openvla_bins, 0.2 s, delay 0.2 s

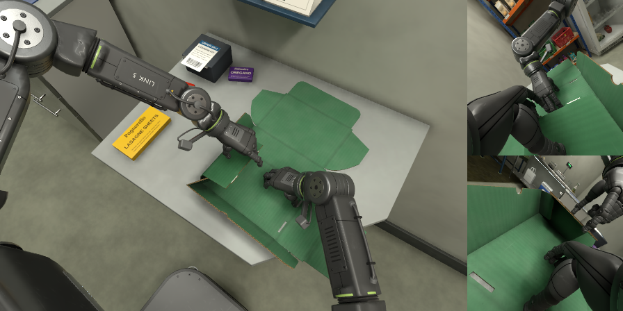R 122 101 769, 8 44 89, -77 -54 34, 75, tips 13 -5 104, 18 83 105, 4 82 104, -10 83 102, -23 83 88. L 25 11 724, 16 48 86, -92 -25 31, 49, tips 13 2 103, 13 -81 104, 5 -37 63, -8 -34 55, -18 -33 50. Base. Camera 751, -8 -46 -89

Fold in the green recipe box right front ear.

128 128 128 128 128 128 239 128 128 128 128 128 128 128 128 128 128 128 128 128 128 128 106 111 132 128 128 128 152 128 128 128 128 128 128 128 128 128 128 128 128 128 128 128 128 128 128
